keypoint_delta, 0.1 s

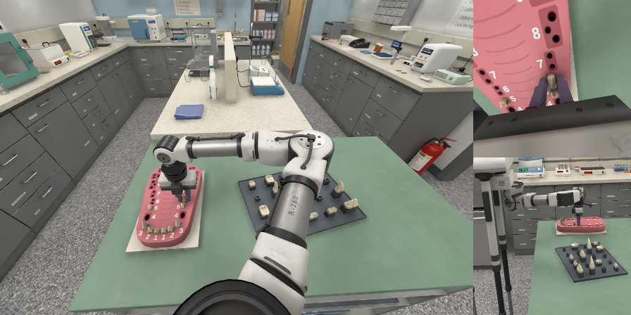R -188 540 383, 0 100 0, 100 0 6, 21. Base. Head -3 42. Camera 609, 0 67 74, 100 0 0

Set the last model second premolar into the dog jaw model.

R500490500500500500500500500 B500500500 E500500
